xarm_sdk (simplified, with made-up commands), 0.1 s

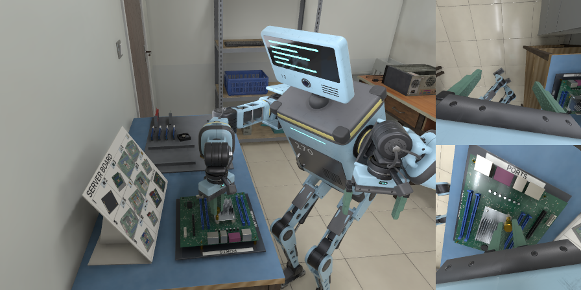R 608 17 95, 0 0 -100, 99 14 0, 17. L 380 379 225, -1 0 -100, 71 -71 -1, 110. Base. Camera 1043 647 751, -50 -72 -48, -82 58 -1
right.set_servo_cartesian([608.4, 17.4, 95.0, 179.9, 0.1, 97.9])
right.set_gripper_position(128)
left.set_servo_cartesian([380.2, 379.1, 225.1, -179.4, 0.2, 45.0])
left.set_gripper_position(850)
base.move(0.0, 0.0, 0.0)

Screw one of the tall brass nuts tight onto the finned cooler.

right.set_servo_cartesian([608.6, 16.5, 95.0, 179.9, 0.1, 70.4])
right.set_gripper_position(0)
left.set_servo_cartesian([380.4, 379.1, 225.0, -179.4, 0.2, 45.0])
base.move(0.0, 0.1, 0.0)
